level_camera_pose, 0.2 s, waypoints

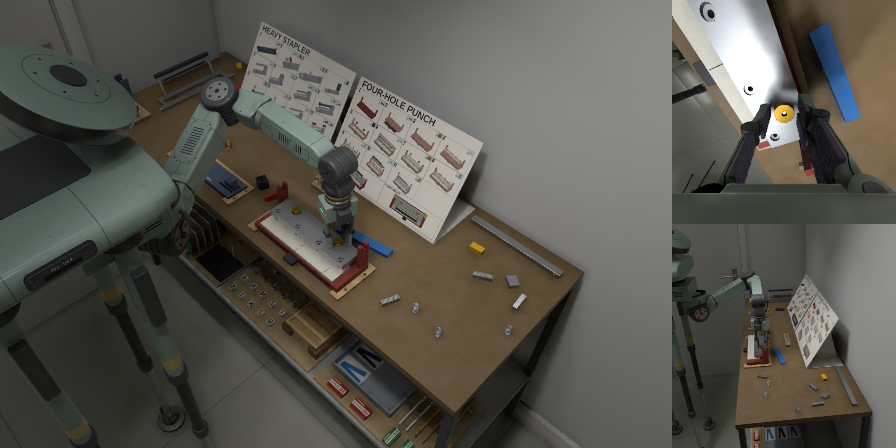R 6 1121 999, 0 100 0, 92 0 39, 34. Base. Camera 1201, 0 73 68, 100 0 0
R501780500500600500592500539034 B500500500

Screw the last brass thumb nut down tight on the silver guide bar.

R501780500500600500592500538000
